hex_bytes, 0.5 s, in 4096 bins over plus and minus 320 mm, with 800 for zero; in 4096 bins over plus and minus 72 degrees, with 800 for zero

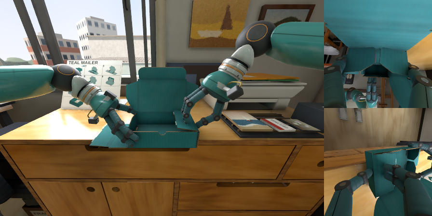R 94 163 292, -49 87 0, -87 -49 0, 25, tips 0 -21 146, 12 20 146, -12 21 146. L -82 194 313, 77 64 0, 1 0 100, 119, tips 0 66 146, 12 -70 148, -12 -71 147. Base. Head 0 23. Camera 229, 0 39 92, 100 0 0

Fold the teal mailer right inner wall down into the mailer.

7F97E085799680A805F4D80081A8008007EB7FC8007DE7FF8008008008008008002858008878008007947F28007957F0800800800800800
